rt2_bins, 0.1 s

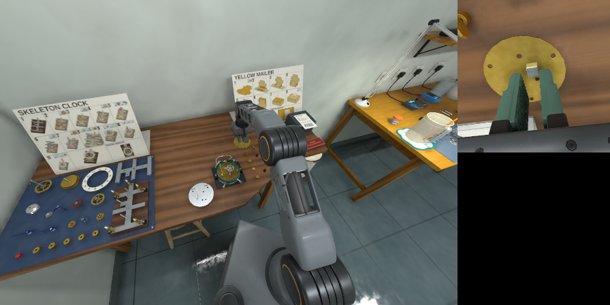R 579 294 35, 0 1 -100, -56 83 1, 16. Base. Head 17 52. Camera 12 189 643, 59 18 -79, 29 -96 0

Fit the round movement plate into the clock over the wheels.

0 128 128 126 128 128 128 211 128 128 128 128 128
